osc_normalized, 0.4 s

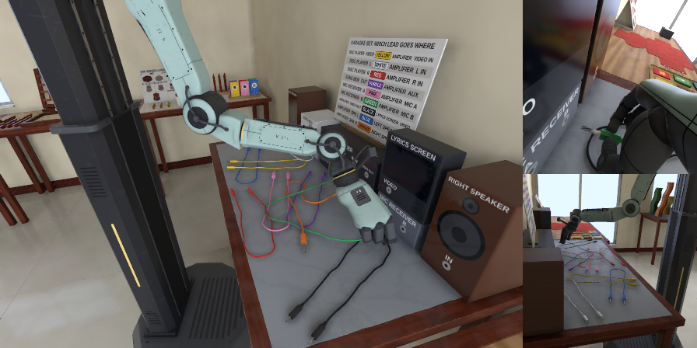R 622 -208 828, 29 6 -95, 22 -97 0, 2, tips 22 41 128, 25 68 131, 8 55 75, -14 52 67. Base. Camera 366 -714 1310, -5 87 -49, 100 3 -6

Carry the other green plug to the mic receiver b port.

[0.096, 0.021, -0.041, 0.012, -0.092, -0.105, 1.00, 0.000, 0.000, 0.000, 0.000, 0.000, 0.000, 0.000, 0.000, 0.000, 0.000, 0.000, 0.000, 0.000, 0.000, 0.000]
